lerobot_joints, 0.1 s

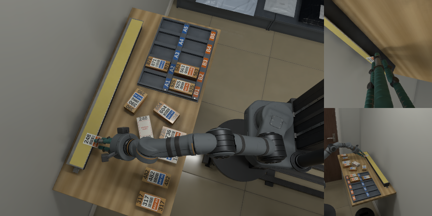R joints -70 60 47 58 -41 37 122, 792 185 5, 73 -15 -67, -65 13 -74, 26. Torso joints 606. Camera 516 374 1028, 3 -34 -94, -99 -10 0
{"j1.pos": -70.2, "j2.pos": 60.1, "j3.pos": 47.5, "j4.pos": 58.3, "j5.pos": -40.7, "j6.pos": 37.2, "j7.pos": 122.3, "grip.pos": 20, "t1.pos": 606.3}

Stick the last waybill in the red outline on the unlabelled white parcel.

{"j1.pos": -67.2, "j2.pos": 57.2, "j3.pos": 48.0, "j4.pos": 56.4, "j5.pos": -39.8, "j6.pos": 38.5, "j7.pos": 120.5, "grip.pos": 20, "t1.pos": 606.4}
